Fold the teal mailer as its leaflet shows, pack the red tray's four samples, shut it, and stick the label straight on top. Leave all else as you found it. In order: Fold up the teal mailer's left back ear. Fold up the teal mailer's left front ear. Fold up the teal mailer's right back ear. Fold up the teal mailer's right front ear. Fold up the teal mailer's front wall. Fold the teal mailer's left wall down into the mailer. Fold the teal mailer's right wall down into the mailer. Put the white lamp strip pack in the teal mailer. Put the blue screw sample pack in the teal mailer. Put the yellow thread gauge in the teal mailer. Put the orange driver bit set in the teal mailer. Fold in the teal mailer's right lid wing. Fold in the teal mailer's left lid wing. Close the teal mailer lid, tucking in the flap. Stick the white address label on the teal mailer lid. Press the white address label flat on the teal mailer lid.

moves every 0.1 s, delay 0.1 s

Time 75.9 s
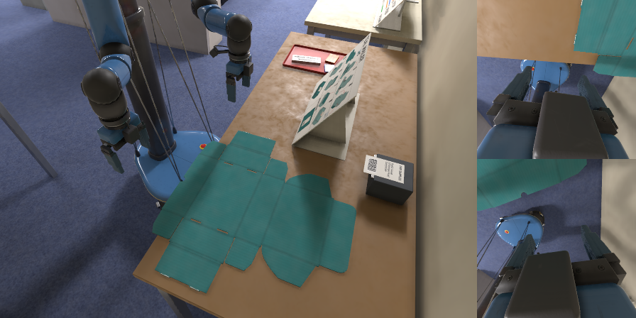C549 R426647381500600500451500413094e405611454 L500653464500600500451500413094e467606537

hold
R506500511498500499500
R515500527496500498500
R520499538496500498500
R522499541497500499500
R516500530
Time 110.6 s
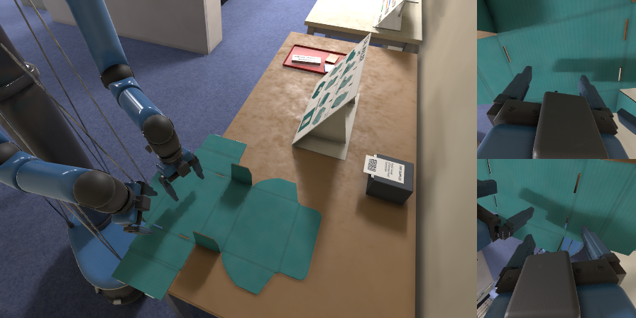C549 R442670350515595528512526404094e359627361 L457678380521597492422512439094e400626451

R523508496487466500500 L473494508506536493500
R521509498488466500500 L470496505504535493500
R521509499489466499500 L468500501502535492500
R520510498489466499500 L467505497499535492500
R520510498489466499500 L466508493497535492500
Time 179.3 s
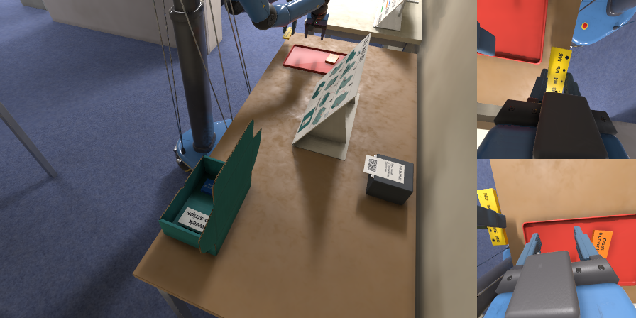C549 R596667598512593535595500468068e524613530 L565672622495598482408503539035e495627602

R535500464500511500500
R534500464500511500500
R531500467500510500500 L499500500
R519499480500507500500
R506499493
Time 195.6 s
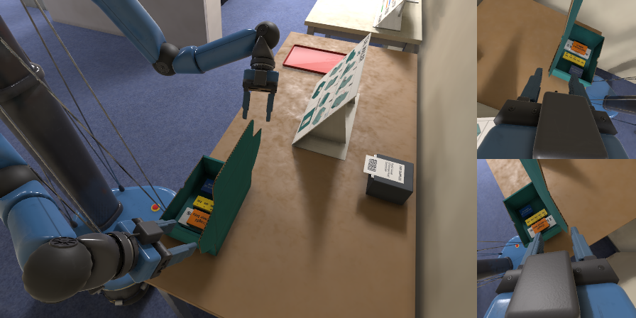C549 R472631314548568555574502433056e386615333 L511630402488567427401499515055e443615456

hold
hold
hold
hold
L500500499
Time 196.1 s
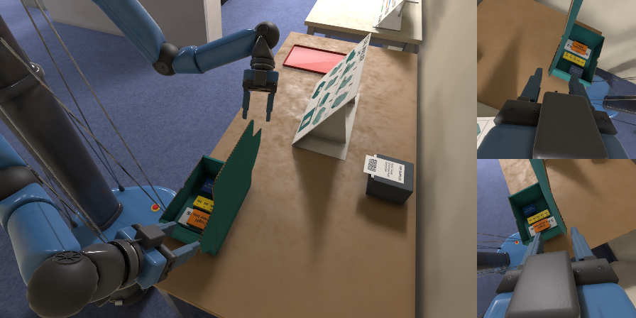C549 R472630314546567558578501437056e388613331 L511631402488567427401499515055e443615456

R500501499 L500500498
R500501500
hold
hold
hold
R506507506 L498511489
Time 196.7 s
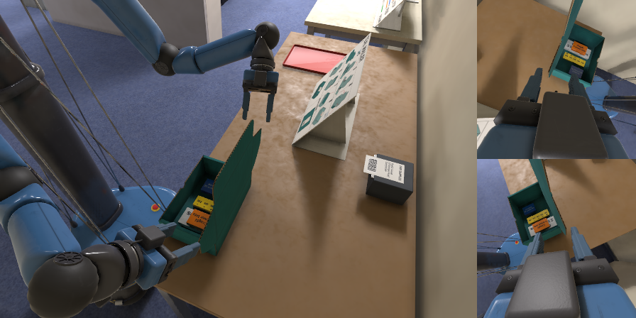C549 R472631314546567558577501437056e388613331 L511631401488567427401499515055e443615455

R512514512500499500474 L497521477500500500475
R513516514 L496523475
R512515513 L497519479
R510514513 L498511488
R508512511 L499503497
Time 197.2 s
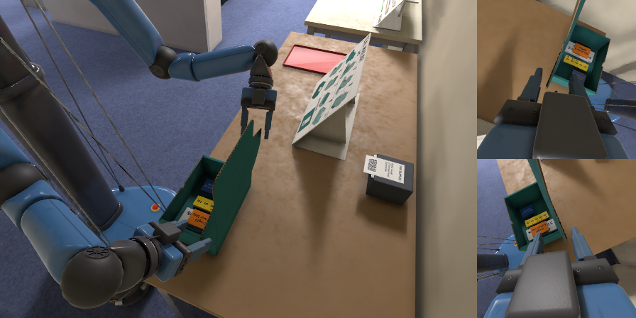C549 R478638320545567559578501438052e390614335 L510640391488567427401499516049e440616452

R504506507500500499460 L499500501500499500460
R501502503500500500469 L499499501500499500470
R500500501500500500500
hold
hold
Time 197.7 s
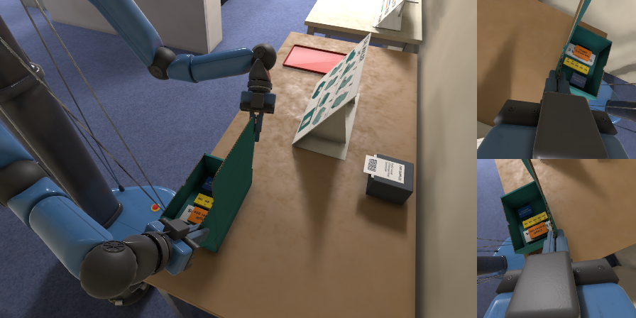C549 R480641323546567559578501438006e390614335 L510641391489567427401499515006e440616452

R500500500500503500500 L499500500500498500500
R497500503499516500500 L495500500501485500500
R494501507499529500500 L491500499501471500500
R492501510499535500500 L487500499501464500500
R494501511500537500500 L486501497501463499500
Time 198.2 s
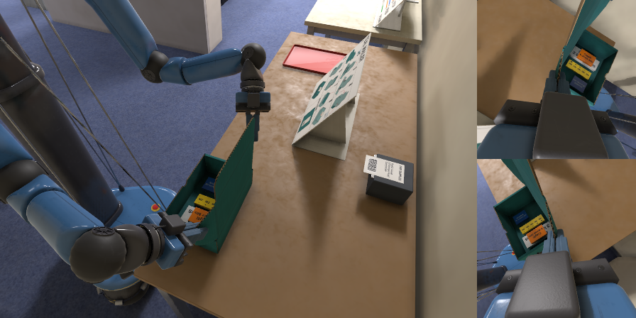C549 R479641324557567547562501422006e382620342 L508641391505567426400499492006e430621453

R495502512500536498500 L487501495500464498500
R496503513499536496500 L488502494499465497500
R496503513499535495500 L488503493497466496500
R496504513499534494500 L487504493496467496500
R498504513500533493500 L488504492496468496500
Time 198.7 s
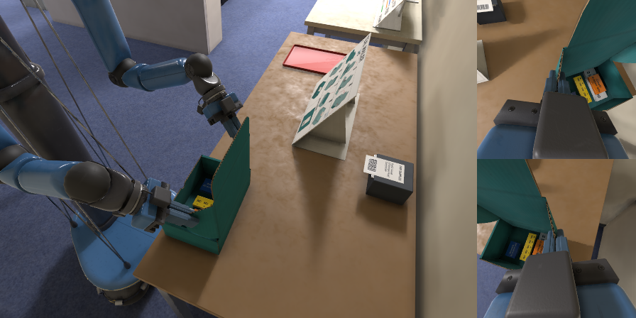C549 R475641331577564492491498400006e357628363 L501641389559563449434502425006e400628460

R499504512500531493500 L489505492496470496500
R496506509498523489500 L488507495493479492500
R489510507494510482500 L485511501491491485500
R485511507492502480500 L484514505491498482500
R485510507493500483500 L486514506492500485500
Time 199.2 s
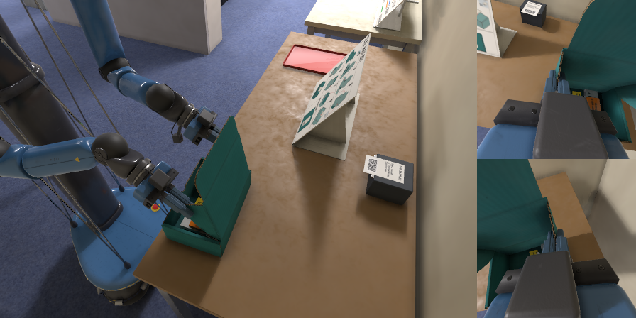C549 R471645336580542458453502412006e342627364 L494644388586541469467499406006e391627469

R488509506494500485500 L488513506494500487500
R491510504494500486500 L490514505495500488500
R494511503494499488500 L492514503495500489500
R494510503495499489500 L493514502495500491500
R494510503496500489500 L494514503495500491500
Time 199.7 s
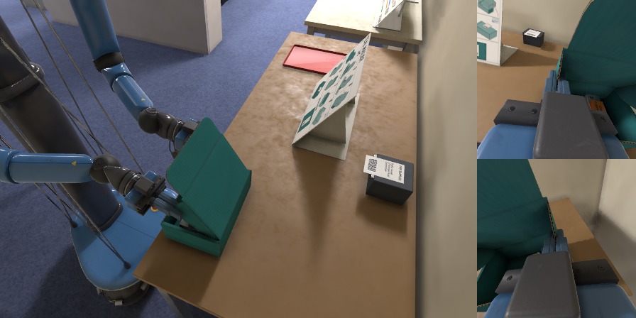C549 R466650338588516455454503411006e335626364 L488649390593515466466497406006e388627474

R494511503495500488500 L494515503495500490500
R495512503494500487500 L494517503495500489500
R495512503494500486500 L495518503494500489500
R497508503495499489500 L496514501496501492500
R499503502498499495500
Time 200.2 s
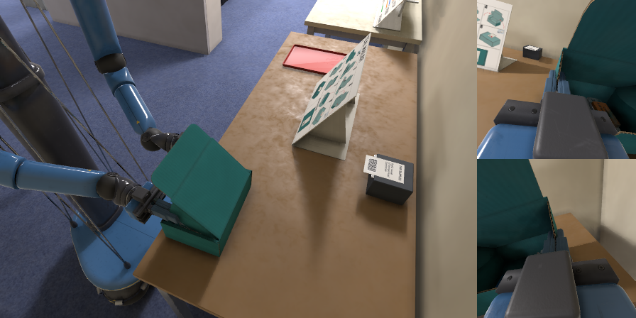C549 R462657340589488455456505411006e340627364 L484656392593486466465495407006e391627471

L500505499500500501500
hold
hold
R501500500500500500518
hold
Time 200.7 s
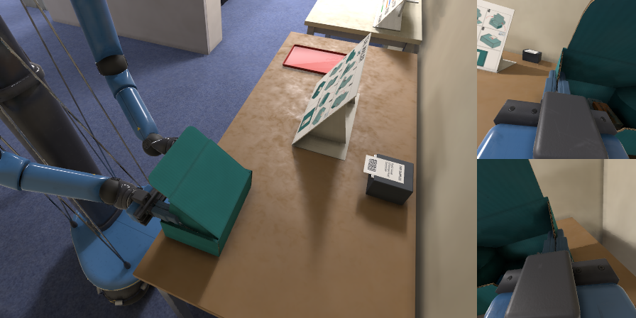C549 R462657340589485456456505410006e340627364 L484656392593484466465494407006e391627470

hold
L500504499501501502500
hold
hold
hold
R492500504498501494500
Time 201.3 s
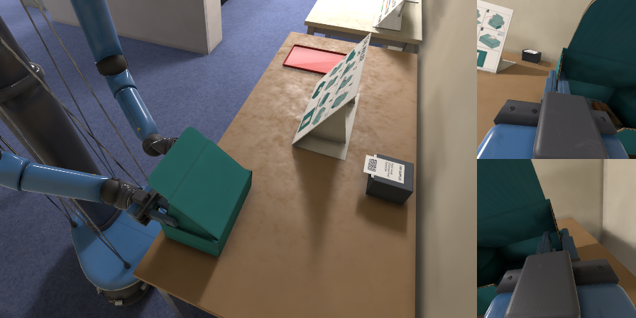C549 R462657340589485456456505410024e340627364 L484656392592483466464495407006e391627470

R479500510494501486500
R474499509496499492500
R477497501503498509500 L501503501
R481496495506498518500
R487496496506498517500
